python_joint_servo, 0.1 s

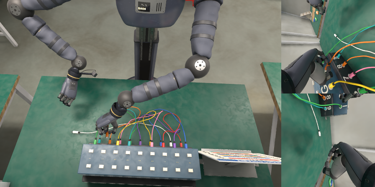R joints 32 73 -94 117 -22 -70 68, 368 -432 909, 17 -67 -72, 97 24 0, 10, tips 18 30 106, 18 64 107, 6 44 74, -10 40 66, -21 39 60. L joints 59 -3 -94 65 35 -35 -16, 557 -181 934, 58 6 -81, 2 100 9, 2, tips 19 -35 106, 19 -58 107, 6 -45 62, -11 -44 56, -22 -42 51. Torso joints 870. Base. Camera 791 -37 1760, -49 1 -87, -2 100 2
right.servo_j([0.551, 1.282, -1.638, 2.044, -0.388, -1.225, 1.192])
right.gripper.move(0.010)
right.move_thumb(0.018, 0.030, 0.106)
right.move_index(0.018, 0.064, 0.107)
right.move_middle(0.006, 0.044, 0.074)
right.move_ring(-0.010, 0.040, 0.066)
right.move_little(-0.021, 0.039, 0.060)
left.servo_j([1.024, -0.048, -1.640, 1.128, 0.605, -0.605, -0.278])
left.gripper.move(0.002)
left.move_thumb(0.019, -0.035, 0.106)
left.move_index(0.019, -0.058, 0.107)
left.move_middle(0.006, -0.045, 0.062)
left.move_ring(-0.011, -0.044, 0.056)
left.move_little(-0.022, -0.042, 0.051)
torso.move(0.870)
base.move(0.000, 0.000, 0.000)

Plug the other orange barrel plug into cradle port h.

right.servo_j([0.551, 1.282, -1.638, 2.043, -0.388, -1.225, 1.192])
left.servo_j([1.025, -0.070, -1.635, 1.053, 0.705, -0.570, -0.365])
left.gripper.move(0.000)
left.move_thumb(0.019, -0.045, 0.101)
left.move_index(0.020, -0.050, 0.102)
left.move_ring(-0.010, -0.043, 0.055)
left.move_little(-0.022, -0.042, 0.050)
